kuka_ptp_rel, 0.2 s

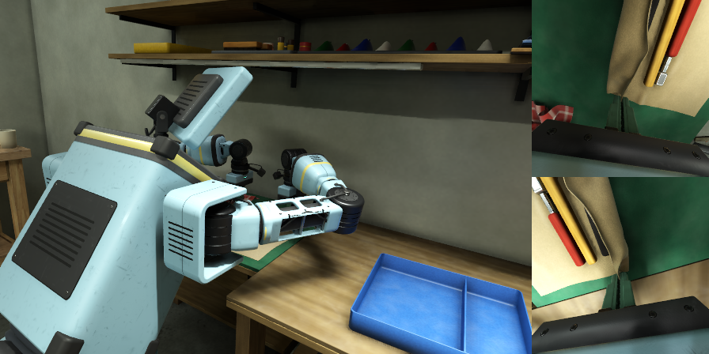R joints 125 37 -77 97 90 -103 -26, 549 -187 67, 1 -1 -100, 100 -7 1, 2. L joints 129 16 -83 86 93 -99 -16, 541 37 68, 0 1 -100, -100 -5 0, 2. Torso joints 270. Base. Camera -428 -712 513, 81 53 -27, 56 -83 5

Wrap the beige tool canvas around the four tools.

R: PTP_REL {A1 0.35, A2 -0.79, A3 0.07, A4 -2.81, A5 1.11, A6 -0.92, A7 -2.73}
R: GRIP(0.0)
L: PTP_REL {A1 -0.35, A2 0.49, A3 0.76, A4 -1.08, A5 0.22, A6 0.65, A7 -2.02}
L: GRIP(0.0)
